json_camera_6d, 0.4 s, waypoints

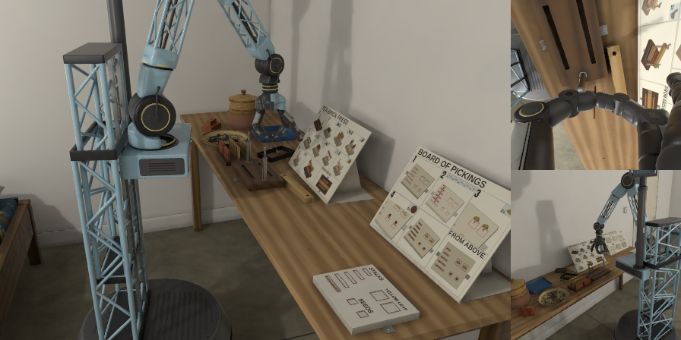R 63 -127 1749, 4 92 39, 100 -6 3, 0, tips 0 -10 159, 30 104 171, 0 6 161, -30 104 171. Base. Camera 1520, 1 -93 -38
{"arm": {"position": [0.063, -0.127, 1.749], "rotation": [-0.049, -0.388, 0.920, 0.998, -0.059, 0.028], "gripper": 0.000, "thumb": [0.000, -0.010, 0.159], "index": [0.030, 0.104, 0.171], "middle": [0.000, 0.006, 0.161], "ring": [-0.030, 0.104, 0.171]}, "base": [0.000, 0.000, 0.000]}

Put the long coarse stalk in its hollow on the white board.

{"arm": {"position": [0.108, -0.052, 1.618], "rotation": [-0.117, -0.377, 0.919, 0.992, -0.093, 0.089], "gripper": 0.000, "thumb": [0.000, -0.007, 0.157], "index": [0.030, 0.104, 0.172], "middle": [0.000, 0.001, 0.158], "ring": [-0.030, 0.104, 0.171]}, "base": [0.000, 0.000, 0.000]}
